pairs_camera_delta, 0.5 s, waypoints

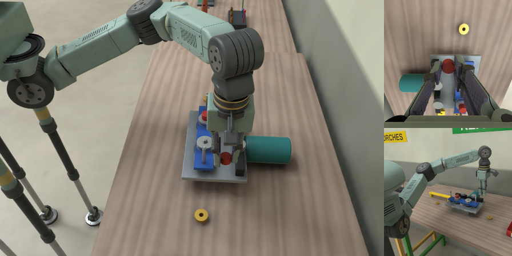R 73 56 665, 2 71 71, -100 -4 7, 23. Base. Camera 670, -1 -71 -71

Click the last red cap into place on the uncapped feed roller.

position x=-35 y=-67 z=+39 rotation rx=+0.2 ry=-0.2 rz=+0.3 grip=-9 | base forward=+0 left=+0 turn_left=+0.0
